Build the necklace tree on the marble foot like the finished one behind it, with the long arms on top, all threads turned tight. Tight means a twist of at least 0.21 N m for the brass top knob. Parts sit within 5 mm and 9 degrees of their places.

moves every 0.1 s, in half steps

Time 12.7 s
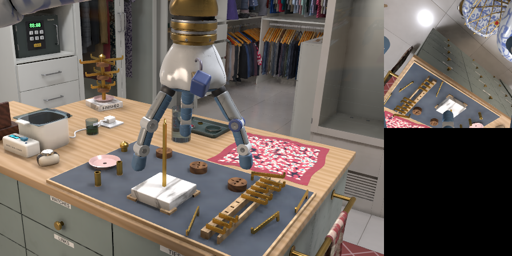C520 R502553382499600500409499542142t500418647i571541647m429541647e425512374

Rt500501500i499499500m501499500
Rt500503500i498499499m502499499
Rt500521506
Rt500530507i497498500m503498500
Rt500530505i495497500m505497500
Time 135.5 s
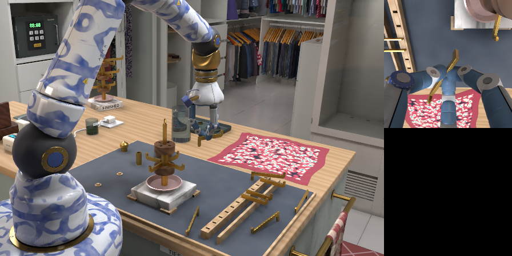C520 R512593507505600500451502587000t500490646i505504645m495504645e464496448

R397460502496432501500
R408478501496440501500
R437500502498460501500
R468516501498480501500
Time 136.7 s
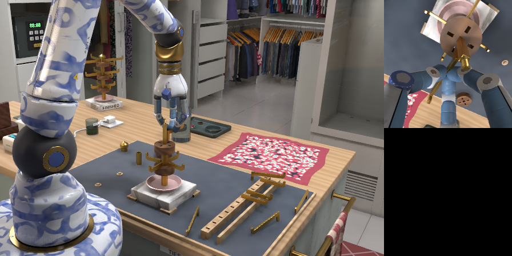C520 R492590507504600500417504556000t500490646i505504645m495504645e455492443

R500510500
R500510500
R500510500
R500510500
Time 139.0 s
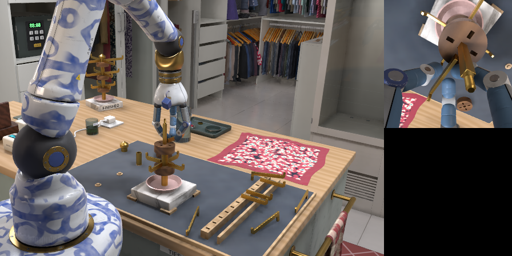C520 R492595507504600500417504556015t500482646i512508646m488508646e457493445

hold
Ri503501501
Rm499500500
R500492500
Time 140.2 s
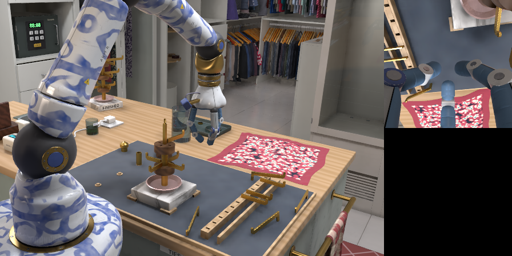C520 R518598505502600499475501597020t500482646i516509647m485509646e468498450

R580564449502572501500e549526504
R581564447502572501500
R581562447502570501500
R576560450502566501500
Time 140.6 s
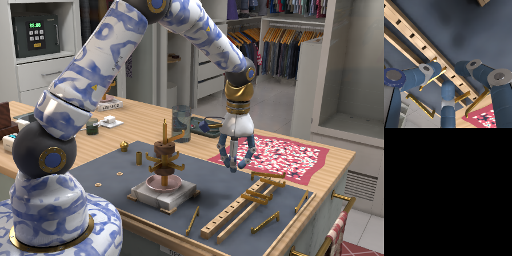C520 R536612493500600500529500596020t500482646i516509647m485509646e479505452

R566556455502560501500
R553548464500548500500
R529538480500528500500
R512528493501510498500
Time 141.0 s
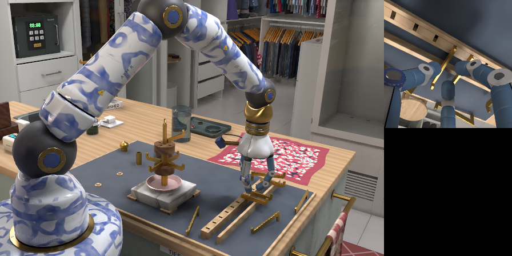C520 R545622487500600500556500583020t500482646i516509647m485509646e488512454

R502512499501502498500
R498502499
hold
hold
hold
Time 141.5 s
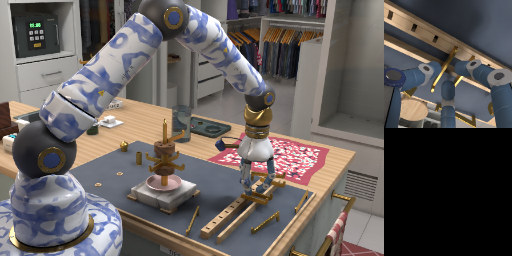C520 R545623487500600500557500582020t500482646i516509647m485509646e488513454

R500510500
R500522500500498500500
R500524500
R498520499
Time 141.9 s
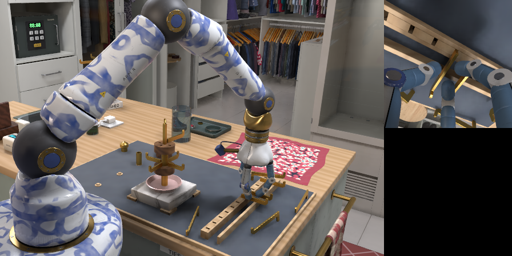C520 R545627487500600500556500583020t500482646i516509647m485509646e489514455

R498512499
R499504502
hold
hold
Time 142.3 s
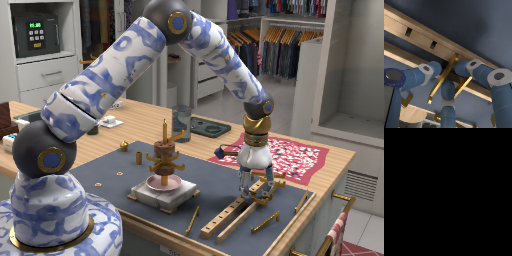C520 R545629487500600500556500583020t500482646i516509647m485509646e490515455

Rt500502500i497499500m502499500
Rt500504500i496498500m503498500
Ri495498500
Rt500504501i495497500m504498501
Rt500504501i495497500m504498501
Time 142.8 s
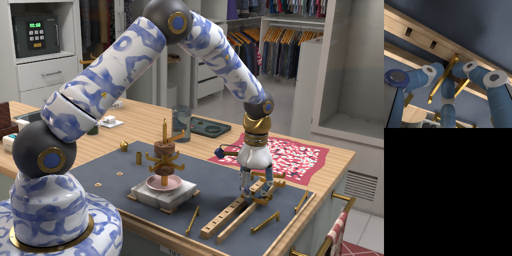C520 R545628487500600500556500583012t500486646i511507647m488507647e490515455

Rt500504500i495497500m504497500
Rt500506500i495497500m505497500
Rt500501499i500499499m506496499
Rt500500499m506496499
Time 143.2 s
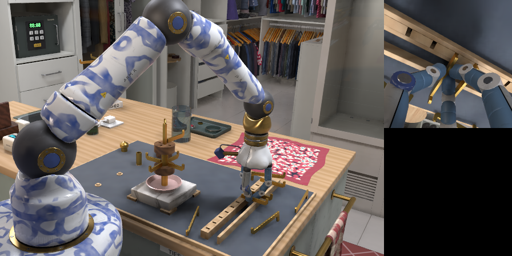C520 R545628487500600500556500583005t500489648i508506648m492506648e490515455

Rt500510495i488492493m511493493
Rt500520489i477486485m518488485
Rt500527483i471483476m525484476
Rt500525484m526484476
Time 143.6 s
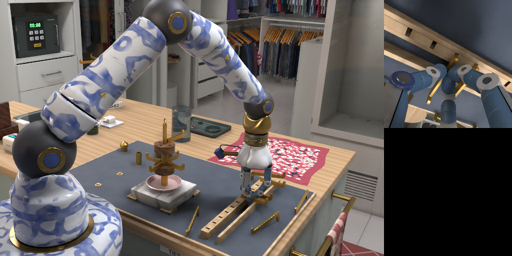C520 R545629487500600500556500583000t500490647i505504646m495504646e490515455

Rt500524485m526484477
hold
hold
R501476498
R496450499
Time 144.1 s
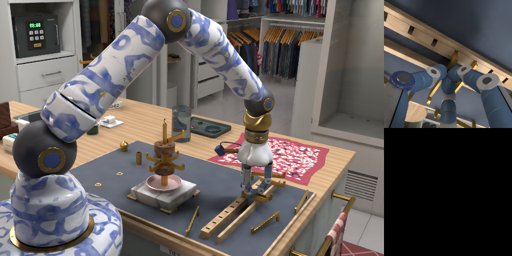C520 R545625487500600500556500583000t500490646i505504646m495504646e489514455

R476432503498500499500
R451426508
R428424511
R413426511499498504500
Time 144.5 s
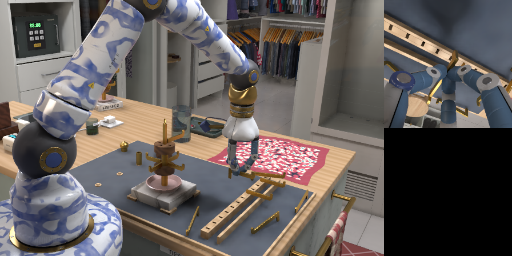C520 R533609489501600500556500583000t500490646i505504646m495504646e478504451

R404426512
R404426514497498503500
R404428512
R404432512497500503500
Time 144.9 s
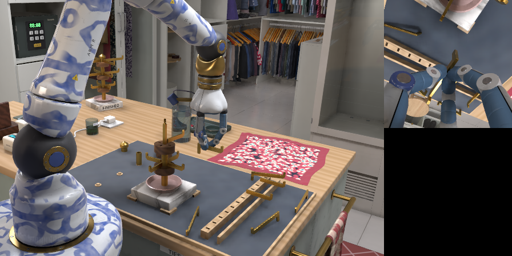C520 R512593492500600498555502584000t500490646i505504646m495504646e461494445

R406446513
R415464512499498504500
R443492508
R471514506499500504500
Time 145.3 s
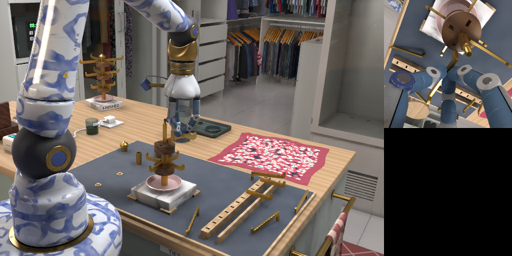C520 R497588494498600498554503584000t500490646i505504646m495504646e450490439

R489516503
hold
hold
hold
hold
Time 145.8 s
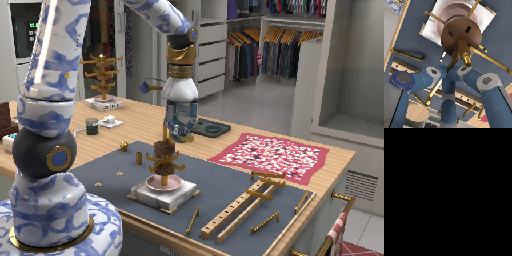C520 R496589494497600497554504584000t500490646i505504646m495504646e451490440

R498502501498500501500
R498504501494500500500
R499508502
R500510500
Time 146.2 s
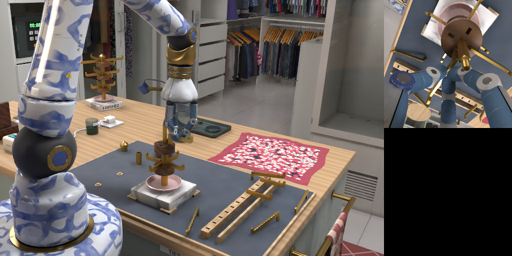C520 R496590494497600495554506584000t500490646i505504646m495504646e452491441

R500510500
R500510500
R500510500i474483477
R501510498
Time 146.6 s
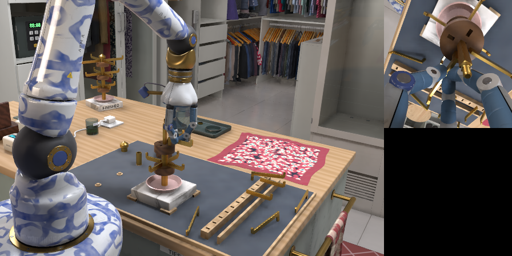C520 R496593494497600495554506584000t500490646i505504646m495504646e452491442

R501510498
R500510500
R498508499
R500504500
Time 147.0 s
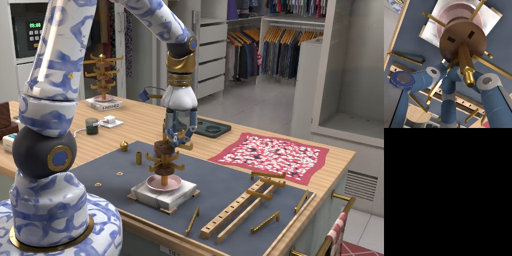C520 R495595494497600495554506584000t500490646i505504646m495504646e453492443

R500502500
hold
hold
Rt500522486i475484479m525485479
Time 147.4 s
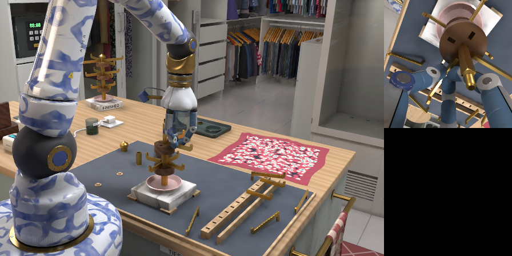C520 R495595494497600495554506584000t500490646i505504646m495504646e453492443

Rt500511494i487492491m513492491
Rt500499500i499500500m501500500
Ri501500500m499500500
Rt500499500i501500500m499501500
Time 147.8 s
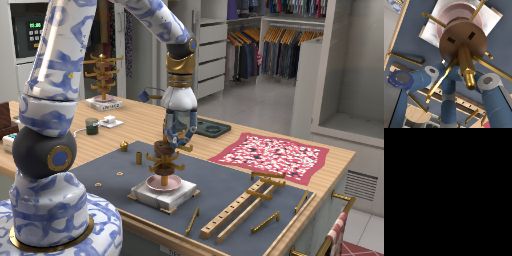C520 R495595494497600495554506584003t500488647i506505647m493505647e453492443

Rt500499499i502500499m499501499
Rt500498499i502501499m498501499
Rt500493500i509504500m493503500
Rt500493500i510504500m493503500
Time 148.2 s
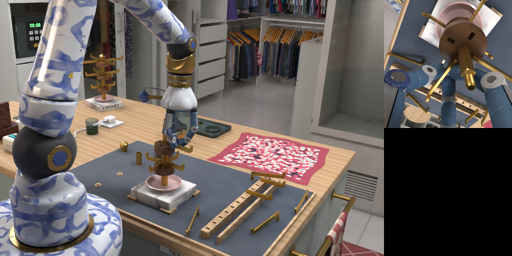C520 R495595494497600495554506584010t500485646i509507646m490506646e453492443

Rt500497500i507503501
Ri503501501
hold
R500498500t500501500
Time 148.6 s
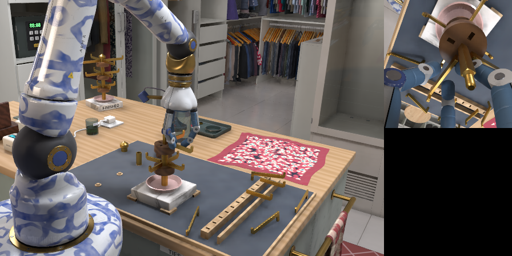C520 R495595494497600495554506584020t500481646i516510647m485509646e453492443

R502484499
R505460497
R530462505
R569484521502502501500
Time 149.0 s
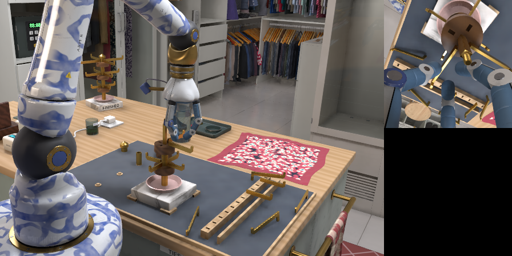C520 R498589494497600495554506584020t500482646i516509647m485509646e453491442

R599514532
R612534532502502499500
R611548519503502497500
R608562504504500495500
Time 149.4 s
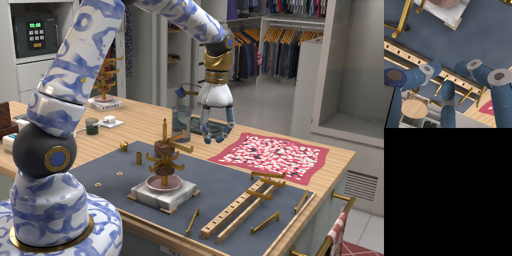C520 R521595500497600496556505583020t500482646i516509647m485509646e469500452

R600574489506500495500
R593582476506502495500
R585582469
R576576471503502497500
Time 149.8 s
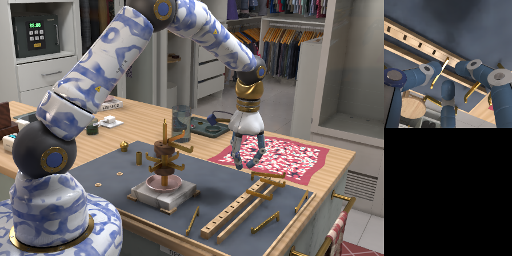C520 R542612496498600499556502583020t500482646i516509647m485509646e484511456

R555562479
R529548488
R509530497
R502512499
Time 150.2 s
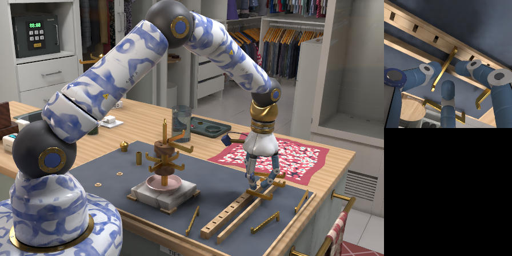C520 R549623493499600500557501582020t500482646i516509647m485509646e491517457

R500502500501500498500
hold
hold
R500506500
